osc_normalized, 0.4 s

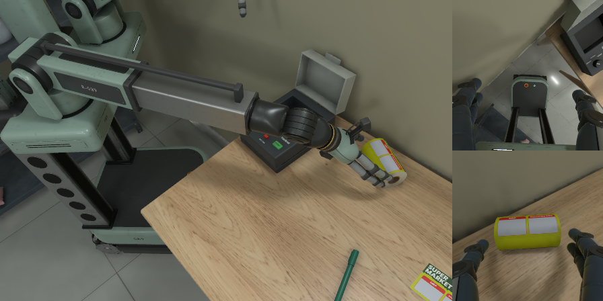R 853 -334 68, 67 20 -71, 27 -96 0, 117, tips 0 -67 147, 12 67 148, -12 67 148. L 556 53 296, 1 0 -100, 0 -100 0, 126, tips 0 75 145, 12 -74 147, -12 -74 147. Camera 677 -891 801, -18 62 -76, 98 9 -16

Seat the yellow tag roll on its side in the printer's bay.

[0.068, 0.021, -0.062, 0.000, 0.000, 0.000, -0.97, 0.000, -0.064, -0.014, 0.000, 0.043, -0.010, 0.000, 0.043, -0.010, 0.002, 0.001, -0.001, 0.000, 0.000, 0.000, -1.00, 0.000, 0.000, 0.000, 0.000, 0.000, 0.000, 0.000, 0.000, 0.000]
